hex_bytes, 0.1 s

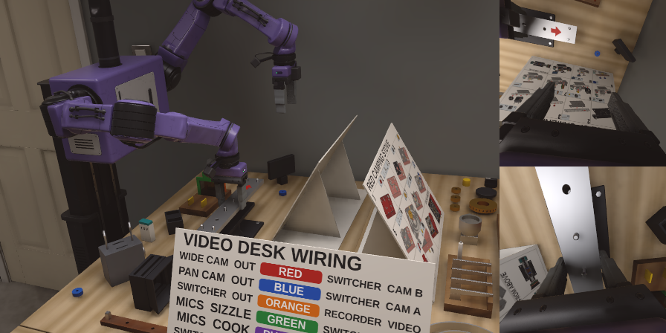R -101 649 1339, 0 100 0, -93 0 38, 56. L 81 414 1513, 0 100 0, 38 0 93, 94. Base. Camera 755, -3 37 93, 100 8 0

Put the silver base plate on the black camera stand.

80181781C7F37DA80084B800800800800800800000800800800
